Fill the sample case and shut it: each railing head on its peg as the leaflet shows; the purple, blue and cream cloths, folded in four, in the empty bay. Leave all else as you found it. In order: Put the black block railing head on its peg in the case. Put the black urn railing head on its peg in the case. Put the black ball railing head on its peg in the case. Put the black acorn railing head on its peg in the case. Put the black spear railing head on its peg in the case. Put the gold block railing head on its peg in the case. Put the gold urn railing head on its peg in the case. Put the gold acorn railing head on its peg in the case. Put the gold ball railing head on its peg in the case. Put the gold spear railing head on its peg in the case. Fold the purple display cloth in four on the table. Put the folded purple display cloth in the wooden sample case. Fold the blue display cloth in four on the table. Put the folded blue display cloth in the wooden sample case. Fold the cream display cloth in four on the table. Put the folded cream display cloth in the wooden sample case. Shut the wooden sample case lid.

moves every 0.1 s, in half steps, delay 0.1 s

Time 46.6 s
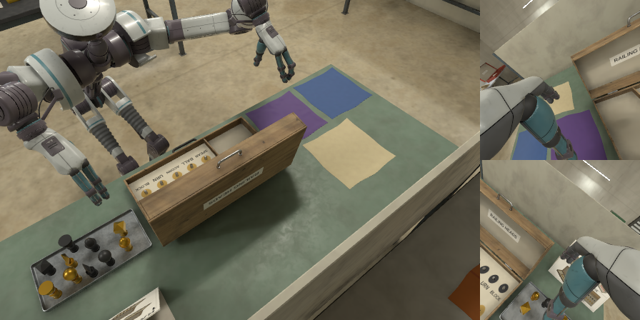C553 R393673367500600501573500432119t521486652i530630654m506630655e263632411 L525687498500600500426500567119t522514652i530370654m506370654e495699609

hold
R493504497t500503501i500497501m500496500
R484512491t500507501i500493501m500493500
R470524484500498500500t500510501i500490501m500490500
R456534479500496500500t500511500i500489500m500489500
R444544472500496500500t500510500i500490500m500489500
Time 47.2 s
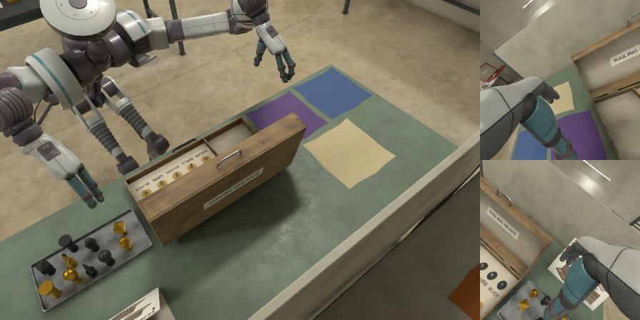C553 R389677365500600500574500433106t522495653i530620655m506622654e259636411 L526687499500600500426500567119t522514652i530370654m506370654e495699609

R435548468500496500500t500510500i500490500m500489500
R428554465500496500500t500511500i500490500m500489500
R426556466500494500500t500511500i500489500m500489500
R428556463500494502500t500512500i500489500m500489500
R428554463500496502500t500511500i500489500m500489500
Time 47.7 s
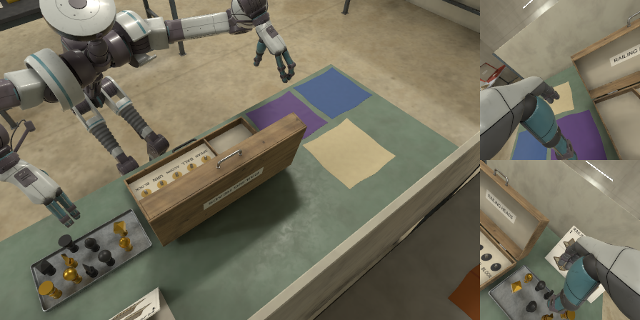C553 R370690356501600500577500436072t522511653i530604655m506604654e244655408 L525687498500600500426500568119t522514652i530370654m506370654e495699609

R428556465500496502500t500499500i500500499m500499500
R428556465498496500500t500506499i500496499m500498499
R428554463498496500500t500499500i500498500m500498500
R428554463500494502500t500504500i500495500m500495500
R430558465t500503500i500499500m500499500
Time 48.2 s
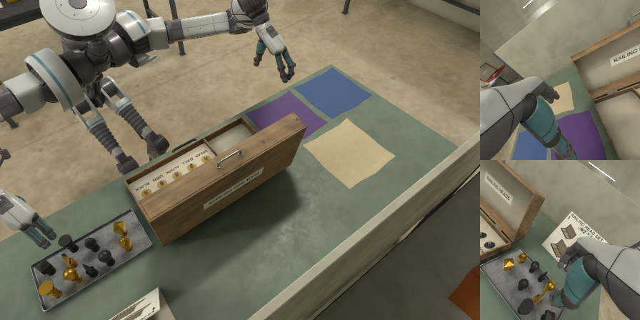C553 R351705346501600500580499440058t521518653i530596654m506597654e233685408 L525686498500600500426500568119t522514652i530370654m506370654e495699609

R433562466500496502500t501514498i500493499m500497499
R440568471499496502500t500501500i500499500m500499500e495610513
R451576476t500501500i500499500
R470576484t499495501i500503501
R488570493
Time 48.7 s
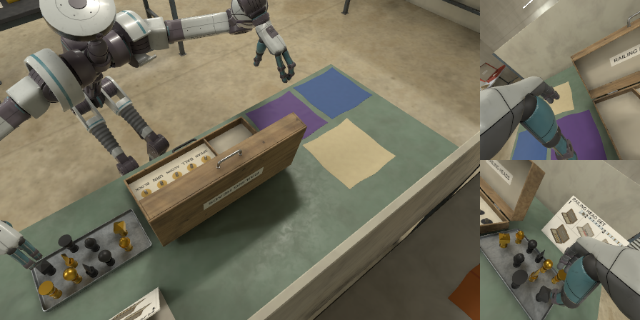C553 R336724338501600500582499442049t522524653i530593654m506594654e231717411 L525686498500600500426500567119t522514652i530370654m506370654e495699609

R498556499500498502500
R500540500
R500522500
hold
hold
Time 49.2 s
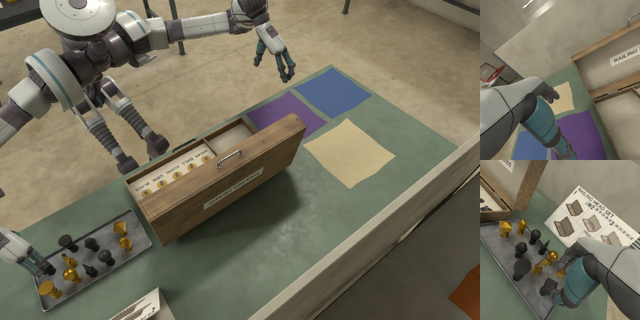C553 R335736338500600500582500443052t521522653i530594655m506594654e231727414 L525687498500600500426500567119t522514652i530370654m506370654e495699609

hold
R500500500
R500502500
R498508500
R499514502
R499522502
R498530500
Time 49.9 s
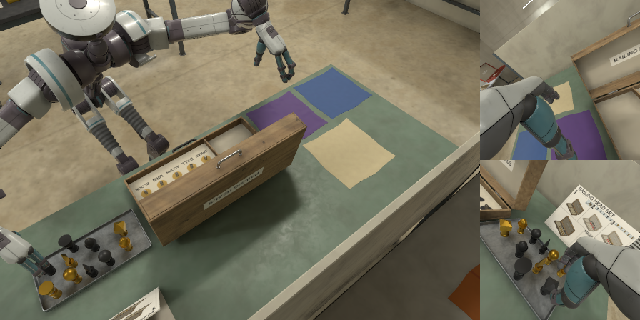C553 R334737338500600500582500443052t521522653i530594655m506594654e231728414 L525687498500600500426500567119t522514652i530370654m506370654e495699609

R498536500
R498540500
R499538502
R500530500
R500520500
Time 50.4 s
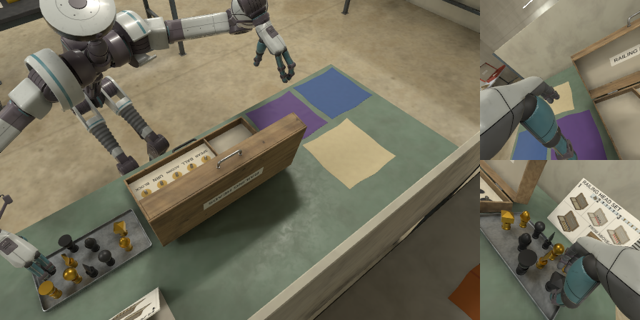C553 R334747338500600500582500443052t521522653i530594655m506594654e230734417 L525687498500600500426500567119t522514652i530370654m506370654e495699609

R500514500
R500508500
hold
hold
Rt500501500i500499500
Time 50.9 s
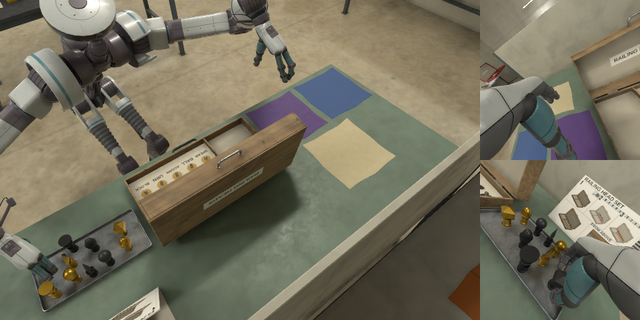C553 R334750338500600500582500443052t521522653i530594655m506594654e230736418 L525687499500600500426500567119t522514652i530370654m506370654e495699609

Rt500504500i500495500m500497500
Rt500505500i500494500m500495500
Rt500505500i500494500
Rt500504500i500494500m500495500
Rt500504500i500494500m500495500
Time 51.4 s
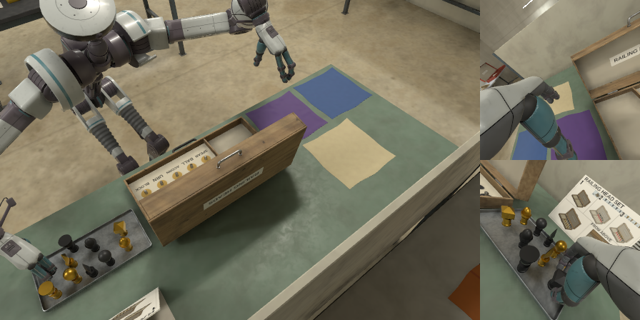C553 R334750338500600500582500443041t521527653i530588655m506590654e230736418 L525687498500600500426500567119t522514652i530370654m506370654e495699609

Ri500494500
Rt500504500i500497500m500495500
Rt500504500i500500499m500495500
Rt500504500
Rt500504499i500495499m500499500
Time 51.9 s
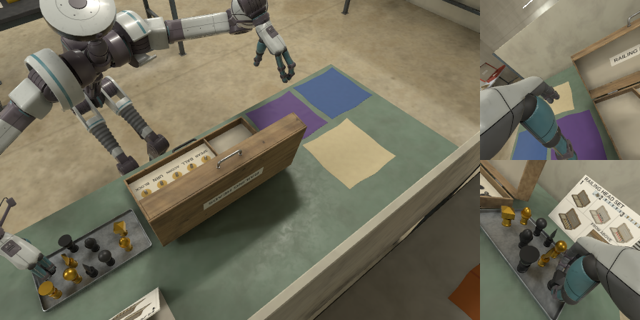C553 R334750338500600500582500443032t522531653i530583655m506583655e230736418 L525687499500600500426500567119t522514652i530370654m506370654e495699609

Rt501514497i500488498m500496498
Rt502523493i500483496m500493497
Rt502525492i500483495m500492497
Rt502526492i499483495m500492497
Ri499483495
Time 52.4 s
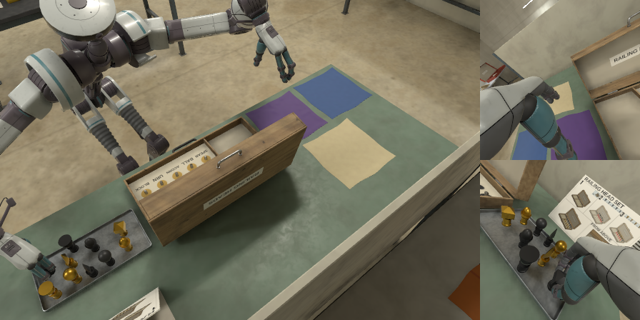C553 R334750338500600500582500443028t521533653i530581654m506582654e230736418 L525687498500600500426500567119t522514652i530370654m506370654e495699609

hold
Rt503525493
R500492500
R500478500
R500456500
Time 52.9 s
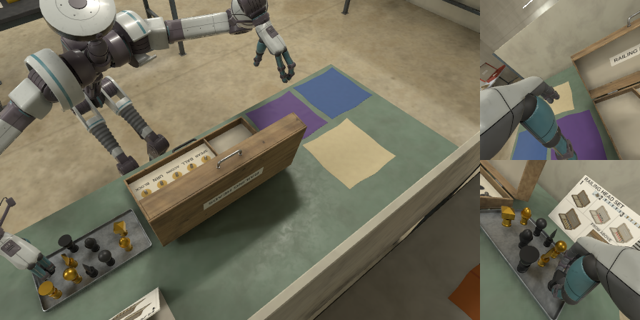C553 R334749338500600500582500443028t521533653i529581655m506582654e230736418 L525687498500600500426500567119t522514652i530370654m506370654e495699609

R500438500
R500418500
R500404502
R512406509
R532414521500496500500
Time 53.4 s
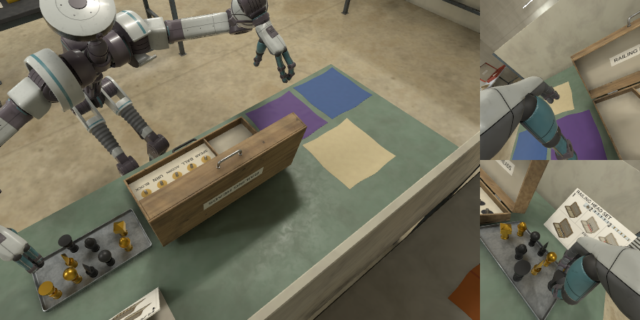C553 R334729338500600500582500443028t521533653i529581655m506582654e231726413 L525687498500600500426500567119t522514652i530370654m506370654e495699609

R553440535500492500500
R572470545500488500500
R582494551500486500500
R584500554500486498500
R584502554500488498500
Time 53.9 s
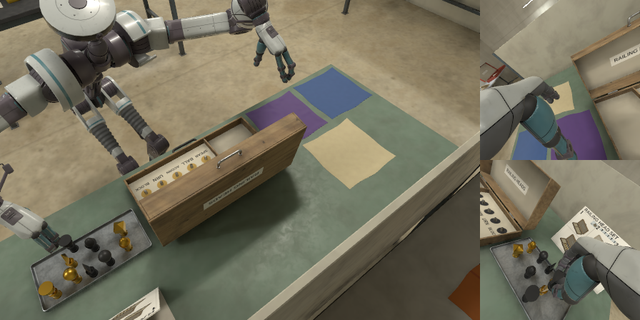C553 R351719349499600500587501451028t521533653i529581655m506582654e232702408 L525687498500600500426500567119t522514652i530370654m506370654e495699609

R584502554501488498500e523382493
R584504554501486498500e537392489
R586504554501486498500
R586504554500486498500
R584502554500486498500
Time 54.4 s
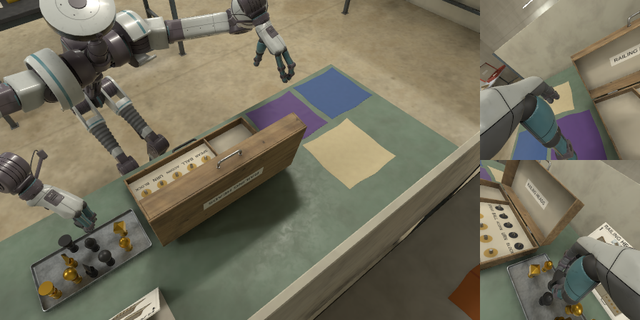C553 R374720364499600500592501461028t521533653i529581655m506582654e239671406 L525687498500600500426500567119t522514652i530370654m506370654e495699609

R584502554501486498500
R586502554501488496500
R586502554500488498500
R584502554500486498500
R584502554501486498500
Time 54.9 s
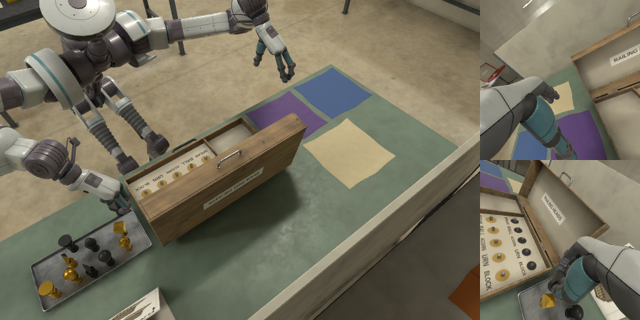C553 R397721378499600500596501473028t521533653i529581655m506582654e258650403 L525687498500600500426500567119t522514652i530370654m506370654e495699609

R584506552501486498500
R576524546500488498500
R562548539500490498500
R541562525
R517566510
